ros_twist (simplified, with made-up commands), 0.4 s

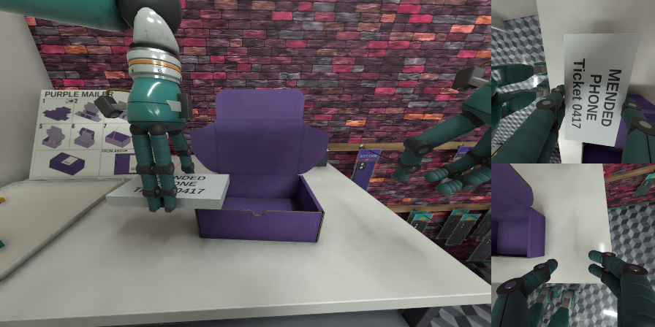R 432 -242 140, 32 21 -92, 8 -98 -20, 46, tips 0 -32 145, 12 31 146, -12 31 147. L 405 136 121, -17 0 -99, 99 -1 -17, 83, tips 0 82 142, 12 -19 157, -12 -19 157. Base. Camera 200 6 251, 92 6 -39, 7 -100 0

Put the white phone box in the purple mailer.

right_twist: {linear: {x: 0.000, y: 0.000, z: 0.000}, angular: {x: 0.00, y: 0.00, z: 0.00}}
right_gripper: {position: 0.046}
right_thumb: {thumb_x: 0.000, thumb_y: 0.000, thumb_z: 0.000}
right_index: {index_x: 0.000, index_y: 0.000, index_z: 0.000}
right_middle: {middle_x: 0.000, middle_y: 0.000, middle_z: 0.000}
left_twist: {linear: {x: 0.078, y: -0.214, z: -0.023}, angular: {x: 0.01, y: 0.00, z: 0.05}}
left_gripper: {position: 0.068}
left_thumb: {thumb_x: 0.000, thumb_y: 0.000, thumb_z: 0.000}
left_index: {index_x: 0.000, index_y: 0.000, index_z: 0.000}
left_middle: {middle_x: 0.000, middle_y: 0.000, middle_z: 0.000}
cmd_vel: {linear: {x: 0.000, y: 0.000}, angular: {z: 0.000}}
